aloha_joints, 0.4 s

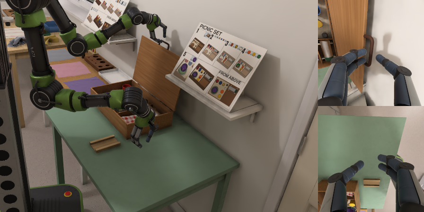R joints 26 -1 104 31 -78 128, 484 -351 232, 0 0 -100, -90 -45 0, 32, tips 0 -25 145, 12 24 147, -12 24 146. L joints 5 20 102 -19 -48 -163, 732 321 460, 55 19 -81, 76 27 59, 22, tips 0 20 145, 12 -19 147, -12 -19 147. Torso joints 808. Base. Camera 193 -1399 1027, 27 83 -49, 96 -26 9
[0.081, 0.345, 1.787, -0.338, -0.841, -2.841, 0.17, 0.000, 0.020, 0.145, 0.012, -0.019, 0.147, -0.012, -0.019, 0.147, 0.447, -0.014, 1.814, 0.548, -1.356, 2.236, 0.25, 0.000, -0.025, 0.145, 0.012, 0.024, 0.147, -0.012, 0.024, 0.146, 0.808, 0.000, 0.000, 0.000]

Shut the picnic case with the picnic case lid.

[0.084, 0.348, 1.749, -0.345, -0.808, -2.828, 0.17, 0.000, 0.020, 0.146, 0.012, -0.019, 0.147, -0.012, -0.019, 0.147, 0.448, -0.014, 1.814, 0.548, -1.356, 2.236, 0.26, 0.000, -0.026, 0.145, 0.012, 0.024, 0.147, -0.012, 0.024, 0.146, 0.808, 0.000, 0.000, 0.000]
